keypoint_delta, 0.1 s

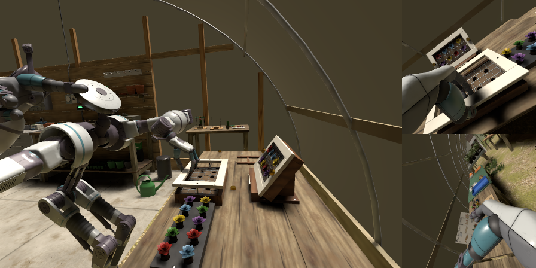R -301 -26 385, 95 17 -25, -28 22 -93, 119, tips 21 -14 152, 30 130 154, 6 130 155. L -94 343 930, 6 100 1, -98 5 21, 29, tips 22 -33 153, 34 -82 155, 9 -82 155. Base. Camera 445, -1 18 98, 100 6 0

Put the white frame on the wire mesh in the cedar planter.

R500500500 L498502500516499497488501503t503471491i498517495m499517493
